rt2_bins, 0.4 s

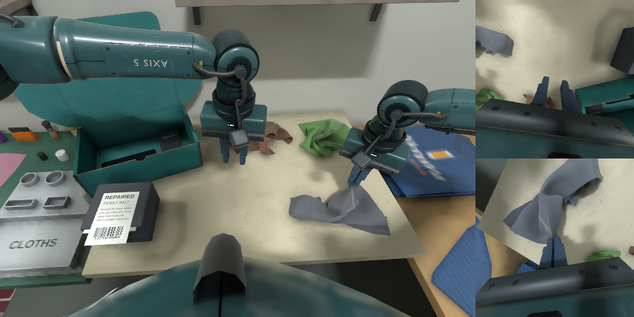R 416 -294 67, 0 0 -100, 58 82 0, 2. L 432 -15 143, 1 0 -100, 18 98 1, 24. Base. Head -3 48. Camera 108 -4 499, 67 -4 -74, -5 -100 0

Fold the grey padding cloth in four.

0 132 115 140 128 128 76 251 128 128 128 128 128 128 199 128 128 128 128 128
